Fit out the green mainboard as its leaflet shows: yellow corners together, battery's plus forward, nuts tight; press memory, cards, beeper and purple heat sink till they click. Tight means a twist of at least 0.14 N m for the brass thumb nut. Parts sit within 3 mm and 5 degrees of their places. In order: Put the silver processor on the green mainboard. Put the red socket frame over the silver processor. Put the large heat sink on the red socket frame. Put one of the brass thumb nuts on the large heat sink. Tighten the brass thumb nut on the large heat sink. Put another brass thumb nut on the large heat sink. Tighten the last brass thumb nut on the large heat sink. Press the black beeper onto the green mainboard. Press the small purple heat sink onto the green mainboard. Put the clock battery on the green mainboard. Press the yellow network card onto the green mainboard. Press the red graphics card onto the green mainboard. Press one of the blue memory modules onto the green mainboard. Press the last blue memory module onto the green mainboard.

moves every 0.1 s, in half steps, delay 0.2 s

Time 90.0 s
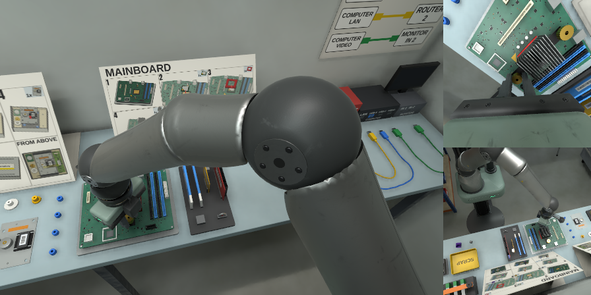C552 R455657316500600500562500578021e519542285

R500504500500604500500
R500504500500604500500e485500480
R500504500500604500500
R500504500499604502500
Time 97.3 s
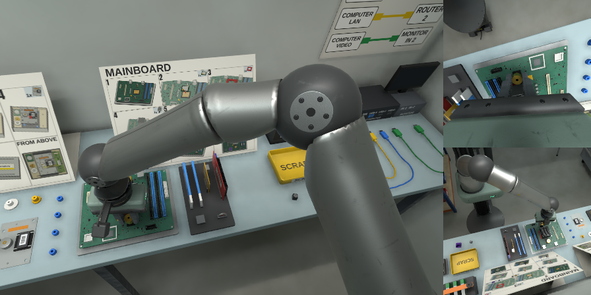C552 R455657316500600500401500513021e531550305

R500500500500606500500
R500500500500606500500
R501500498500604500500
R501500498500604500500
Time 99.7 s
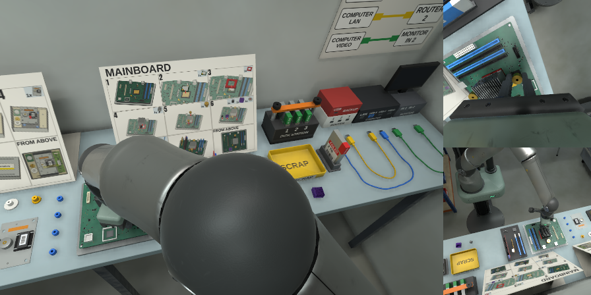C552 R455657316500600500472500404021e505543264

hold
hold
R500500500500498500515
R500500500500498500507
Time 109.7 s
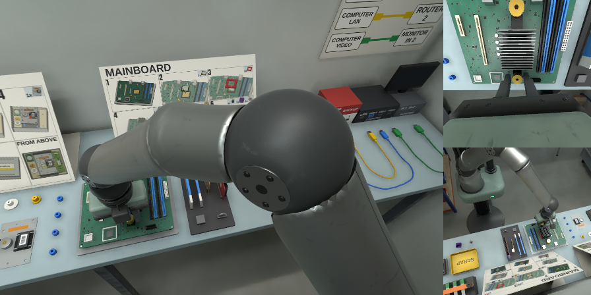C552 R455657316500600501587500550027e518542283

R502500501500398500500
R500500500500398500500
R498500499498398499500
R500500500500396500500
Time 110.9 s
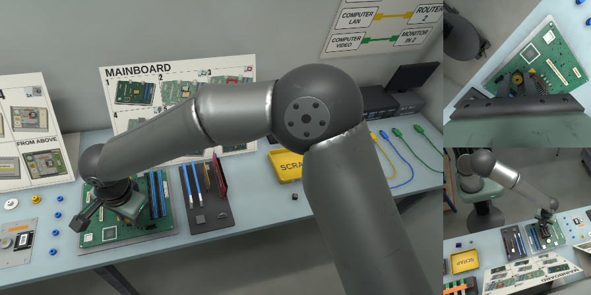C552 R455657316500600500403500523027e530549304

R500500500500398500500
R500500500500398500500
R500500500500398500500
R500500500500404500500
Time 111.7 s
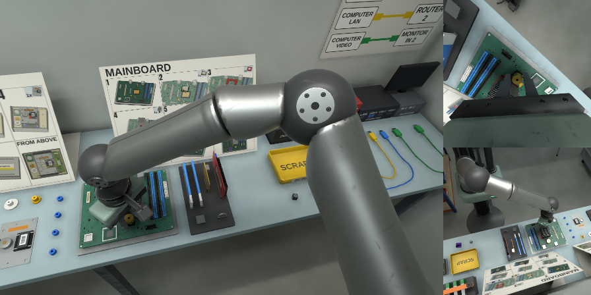C552 R455657316500600500448500414027e535557313

R500500500500500500489
hold
hold
hold
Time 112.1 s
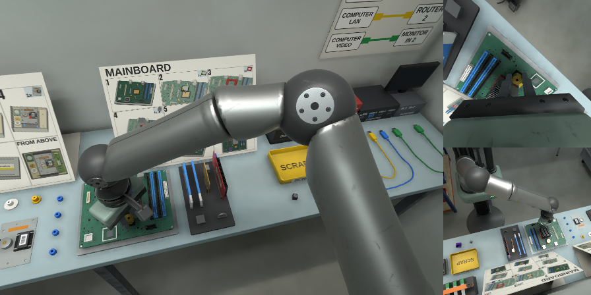C552 R455657316500600500448500414021e535557313

R500500500499508502493
R500500500499546502504e497492493
R500500500500586500500
R500500500500602500500
R500500500500604500500
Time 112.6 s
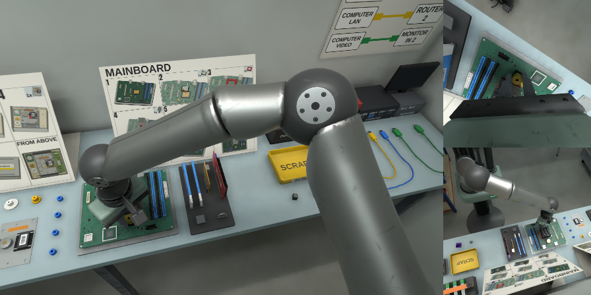C552 R455657316500600500422500437021e534555311

R500500500500604500500
R500500500500606500500
R500500500501606498500
R500500500501604498500
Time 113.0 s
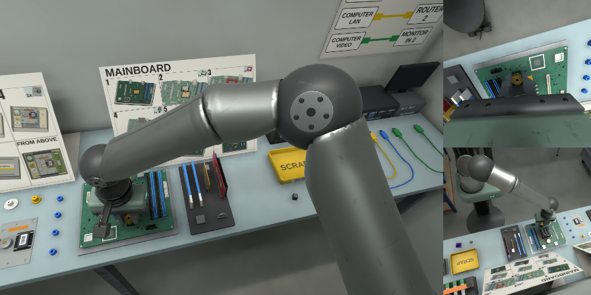C552 R455657316499600500401499513021e531550304

R500500500500604500500
R500500500500604500500e485488476
R502500501500606500500
R503500499500606500500
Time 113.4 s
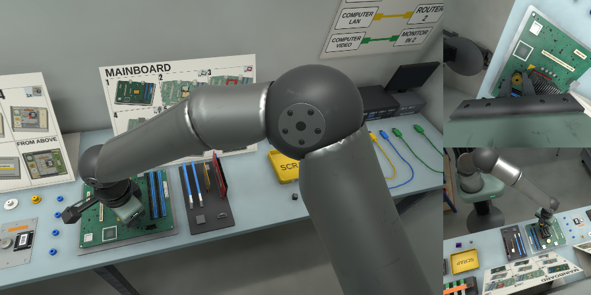C552 R455657316500600500441500581021e526546298

R501500498500606500500
R501500498500604500500
R501500498500604500500
R501500498498606499500
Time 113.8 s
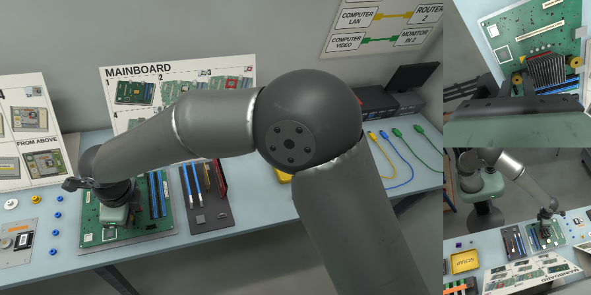C552 R455657316500600501519500598021e522543291

R501500498498604499500
R501500498500604500500
R501500498500606500500
R501500498500606500500
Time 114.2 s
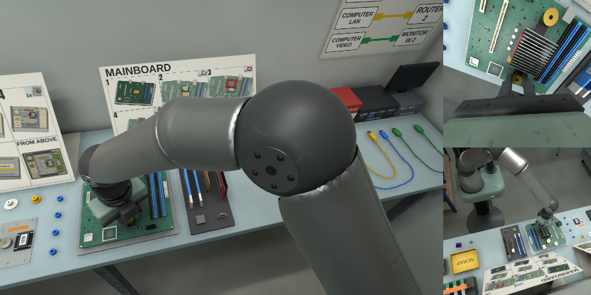C552 R455657316500600500584500554021e518542284

R501500498500604500500
R501500498500604500500
R501500498500604500500
R500500500500606500500
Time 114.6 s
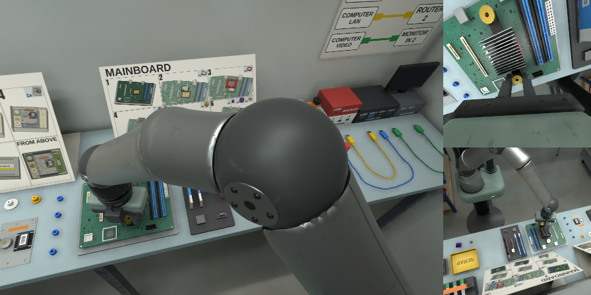C552 R455657316500600500597500476021e514541277

R501500498500606500500
R501500498500604500500
R501500498500604500500
R501500498500604500500
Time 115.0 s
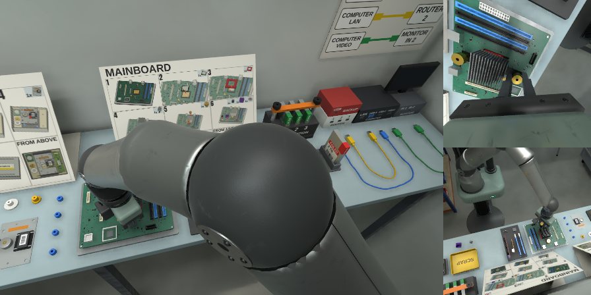C552 R455657316500600500548500412021e509542271

R501500498500606500500
R501500498500598500500
R501500498500560500500
hold
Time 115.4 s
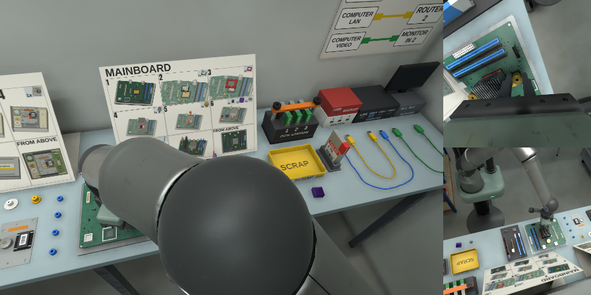C552 R455658316500600500472500404021e505543264

hold
hold
R501500498500500500515
R501500498500500500507
hold
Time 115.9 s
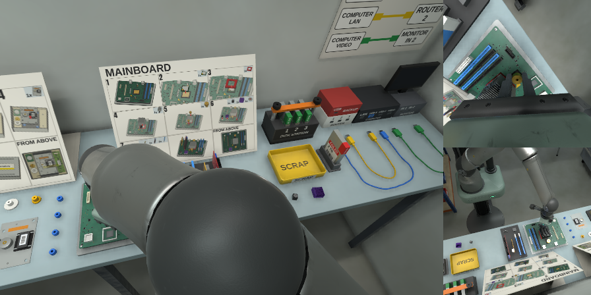C552 R455658316500600500463500407021e504543263

hold
R500500500498490499500
R500500500500476500500
R502500501500450500500
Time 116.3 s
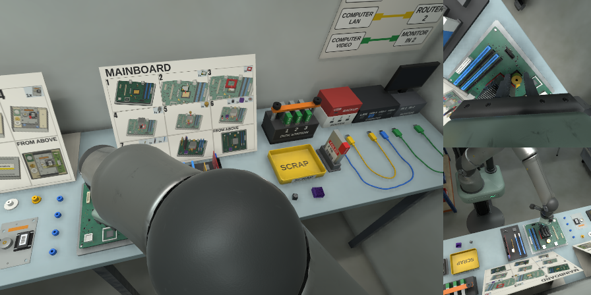C552 R455657316500600500464500407028e505543264

R500500500500420500500
R499500502500402500500
R500500500500396500500
R500498500500396500500
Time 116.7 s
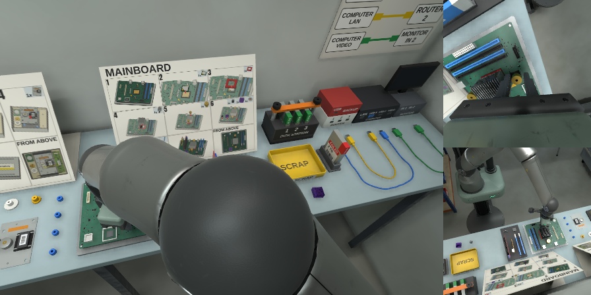C552 R455658316500600500511500401028e508542268

R500500500500396500500
R500500500500396500500e523496535
R500500500500396500500
R500500500500396500500
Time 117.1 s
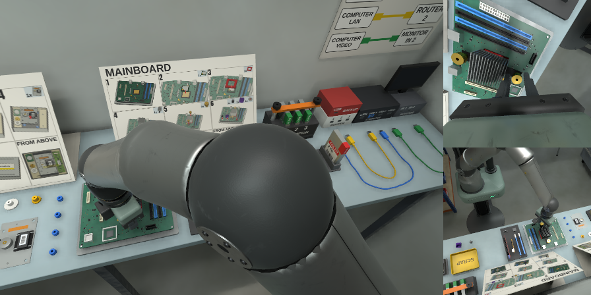C552 R455658316500600500579500439028e512541275

R500500500500396500500
R500500500500396500500
R500500500500396500500
R500500500500394500500
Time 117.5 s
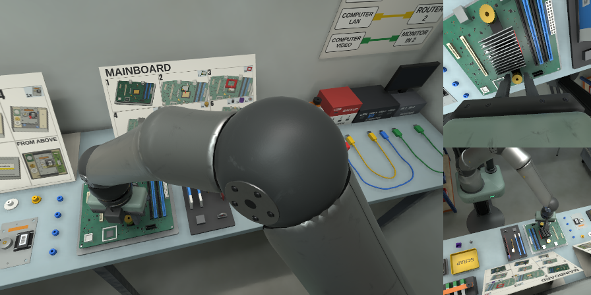C552 R455657316500600500599500515028e516541282

R500500500500396500500
R500500500501396498500
R500500500501396498500
R500500500500396500500
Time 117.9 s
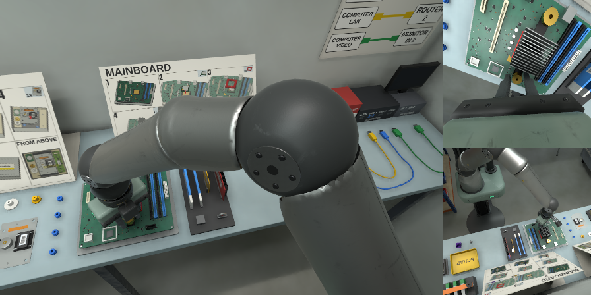C552 R455657316500600500557500582028e520542288

R500500500500396500500
R500502500500396500500
R500500500500396500500
R502500501500396500500
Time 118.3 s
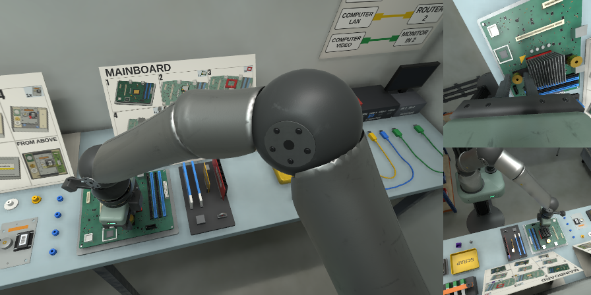C552 R455657316500600501479499598028e525545295

R501500498500396500500
R500500500500396500500
R500500500501396498500e520524535
R500500500500396500500
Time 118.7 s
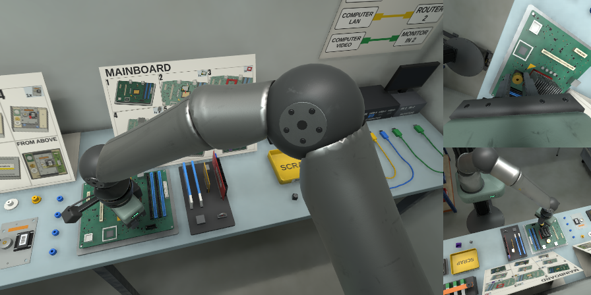C552 R455657316500600500415499552028e529548302

R500502500500396500500
R500500500500396500500
R498500499500396500500
R500500500500396500500
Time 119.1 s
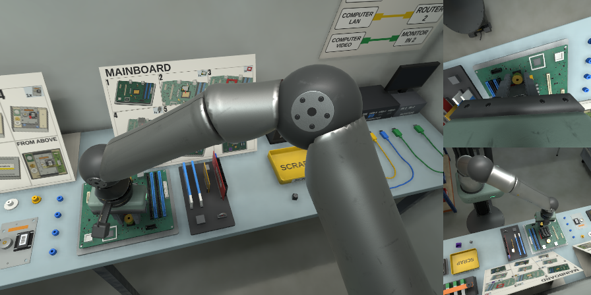C552 R455657316500600500403500474028e533553309

R500502500500396500500
R500502500500420500500
R500500500500464500500
R500500500500492500500
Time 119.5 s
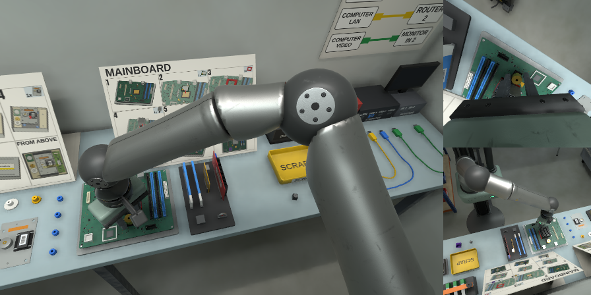C552 R455658316500600500450500414028e536558314

hold
hold
R500500500500500500472
hold
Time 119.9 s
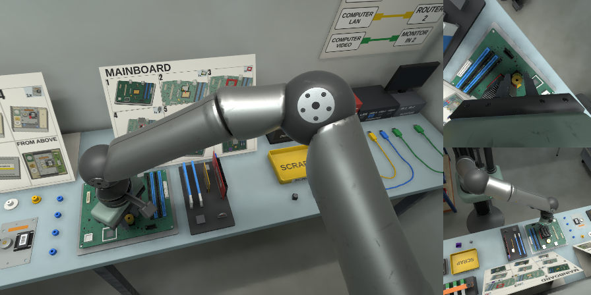C552 R455658316500600500458500409028e536559315

hold
hold
R500500500500524500500
R500500500500566500500
R500500500500594500500
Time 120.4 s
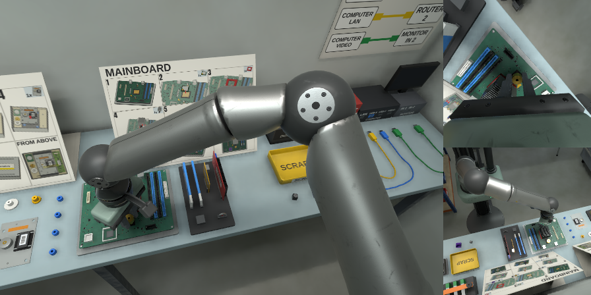C552 R455658316500600500455500411020e536558314

R500500500500600500500
R500500500500600500500e487480477
R500500500500602500500
R500500500500602500500
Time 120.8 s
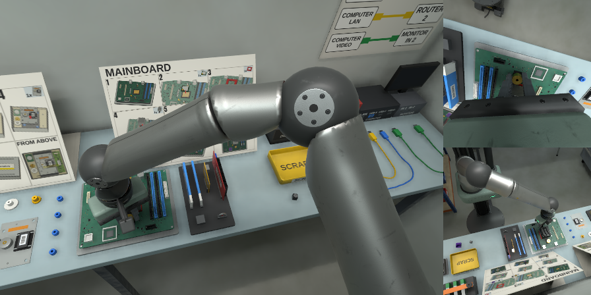C552 R455658316500600500408500460020e533553309

R500500500500602500500
R500500500500600500500
R500500500500600500500
R500500500500600500500
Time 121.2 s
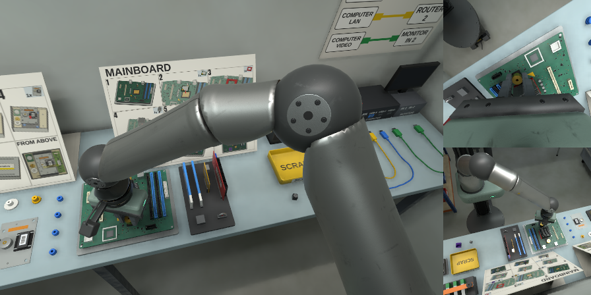C552 R455658316500600500407500537020e529548302

R500500500500602500500
R501500498500602500500
R501500498500600500500
R501500498500600500500
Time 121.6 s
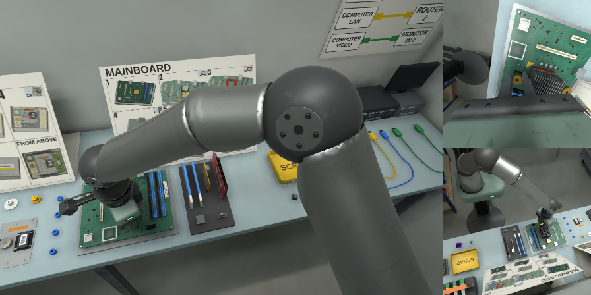C552 R455658316500600500461500592020e525545295

R501500498500602500500
R501500498500602500500
R501500498498602499500
R501500498498602499500
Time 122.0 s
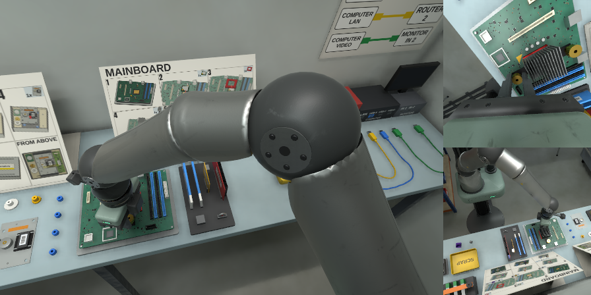C552 R455658316500600500537500593020e521543288

R501500498500600500500
R501500498500600500500
R501500498500602500500
R501500498500604500500
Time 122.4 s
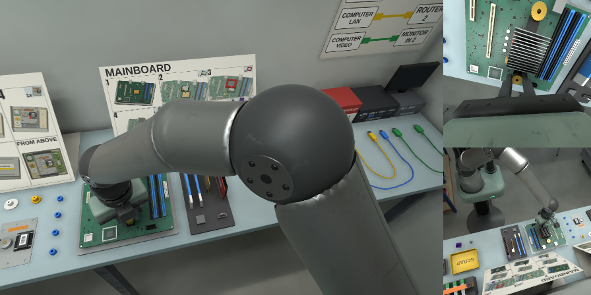C552 R455658316500600500592500540020e516542282

R501500498500602500500
R500500500500578500500e490500486
R500500500500538500500
R502500501
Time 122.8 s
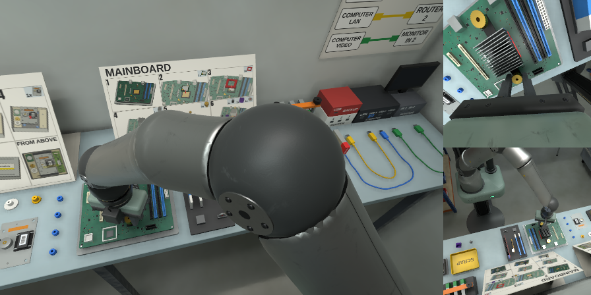C552 R455658316500600500594500466021e513541276

hold
hold
R502500501500514500500
R502500501500526500500
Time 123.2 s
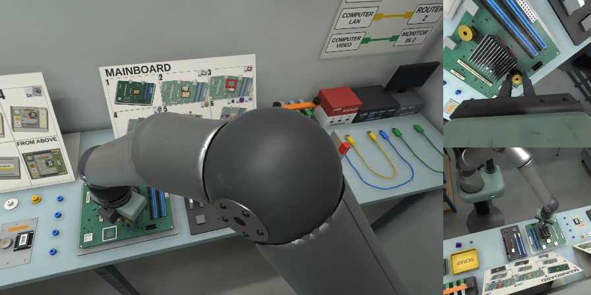C552 R455658316500600500590500457020e513541276

R502500501500520500500
hold
hold
R501500498500502500515
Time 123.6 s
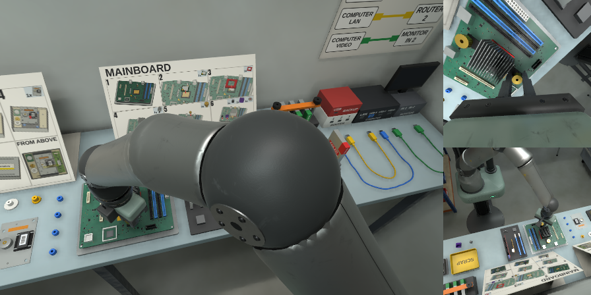C552 R455658316500600500584500447021e512541276

R501500498500502500507
hold
hold
hold
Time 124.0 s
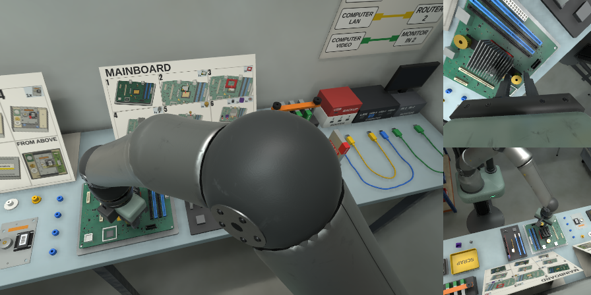C552 R455658316500600500584500446028e512541275

hold
R500488500
R500472500
R506452502
R518440505500498500500
R550448512500494500500
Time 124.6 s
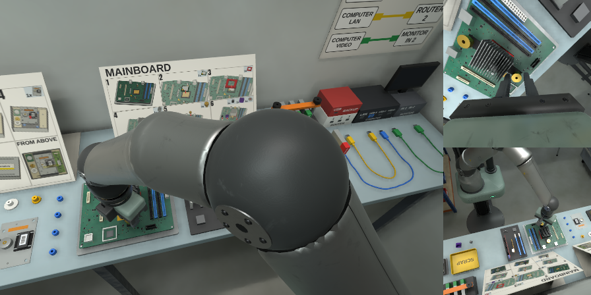C552 R455653316500600500584500446028e515538274

R581466519500490500500
R596478522498490499500
R598486520498490499500
R598492520500490500500
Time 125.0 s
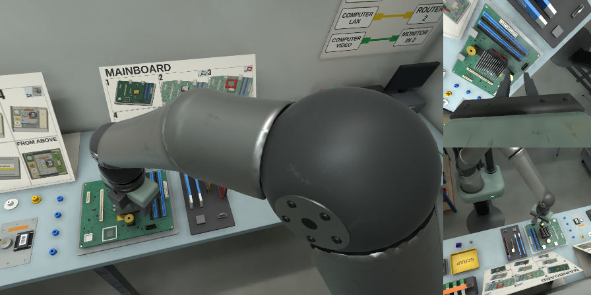C552 R469643319499600500587501450028e527530272

R599494521501490498500
R599496521501488498500
R599498521498488499500
R598500523498490499500
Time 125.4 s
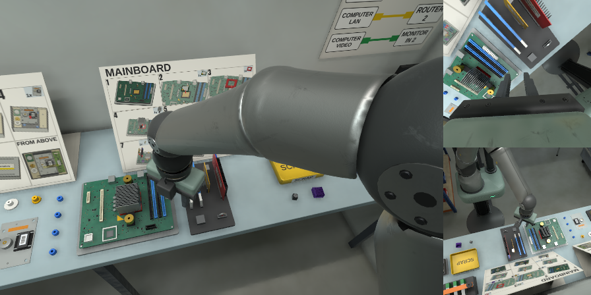C552 R491641323500600501591500457028e539525271

R596502522500490500500
R599504521500490500500
R599504521501490498496
R596508522501490498500
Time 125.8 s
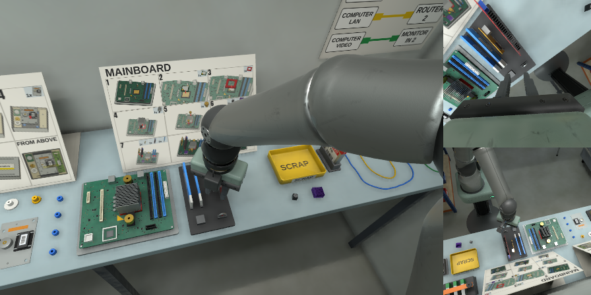C552 R513642328499600500594501465028e549522271

R598510523500490500500
R599512521498490499500
R598514520500490500500
R596520522501490498500
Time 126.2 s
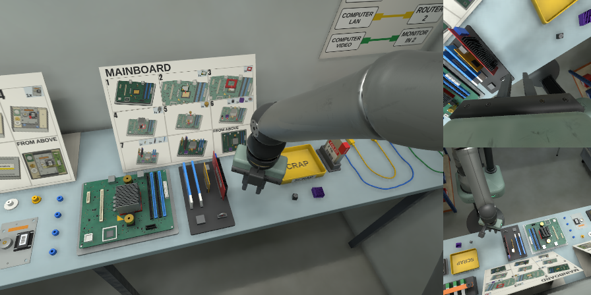C552 R535644333499600500596501473024e556521273

R595524521501490498500
R584530518500490500500
R571534517500492500500
R545534511
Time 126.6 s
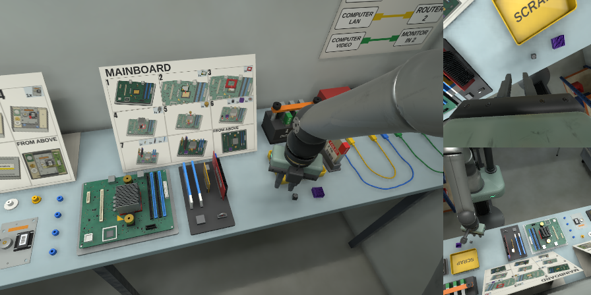C552 R556648338499600500598501481024e561522279

R521530505501498498500
R509518501
hold
R500500500
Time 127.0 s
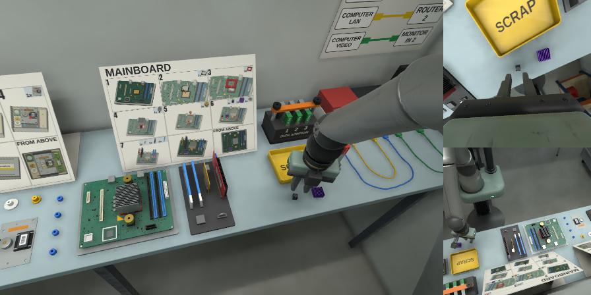C552 R565655340500600500599500484024e563525284

hold
hold
R500510500
R499522502500498500500
R499536502
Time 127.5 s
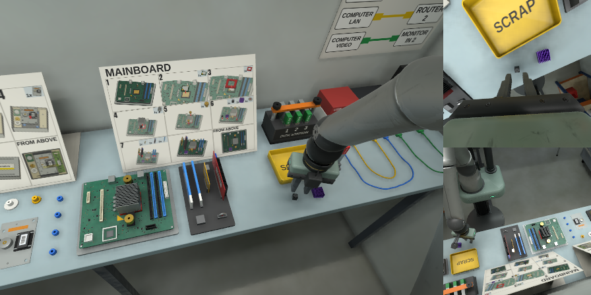C552 R565656340500600501599500484024e563525285

R502544501500498500500
R502538501
R500526500
R498514499
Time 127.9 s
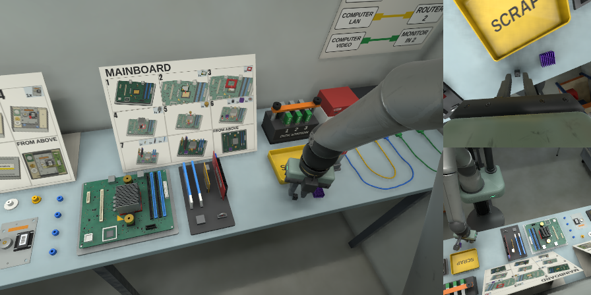C552 R565664340500600500599500485024e563529292

hold
hold
R500500500500500500476
hold
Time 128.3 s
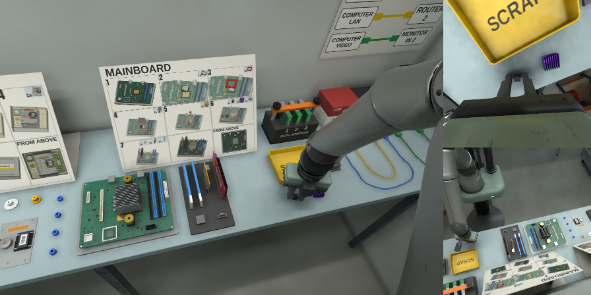C552 R565667340500600501599500485024e563530293

hold
hold
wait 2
R500490500
R498476499
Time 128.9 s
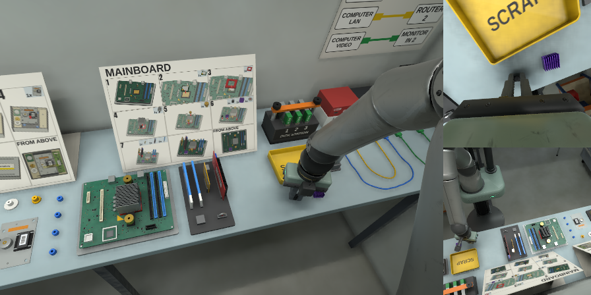C552 R565667340500600501599500485012e563530293

R486460495500498500500
R467450492500496500500
R440450486498494499500
R418460478498494499500
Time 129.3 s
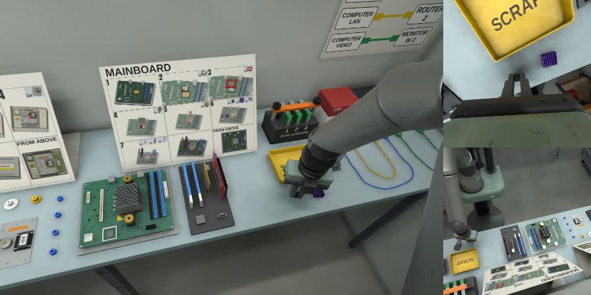C552 R562660339500600501599500486012e562526286

R405470477500492500500
R401476474499492502500
R400482476499492502500
R400486476500492500500
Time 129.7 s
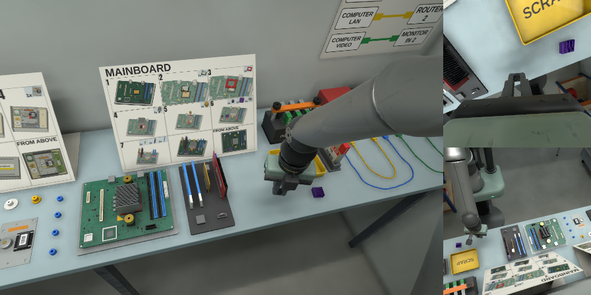C552 R544652335500600500600500492012e555523278

R399488475500492500500
R400490473499490502500
R400492473499490502500
R399494475500492500500
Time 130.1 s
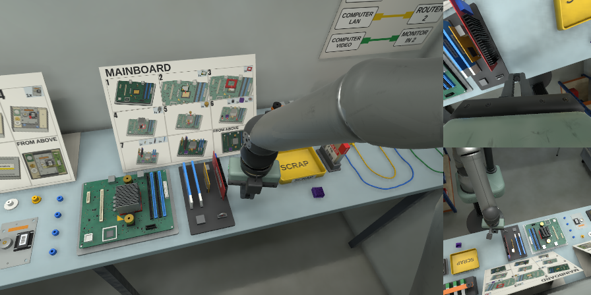C552 R521648329501600500600499498012e548523274

R399496475500492500500
R400496476502492501500
R400498476502492501500
R399500475499492502500
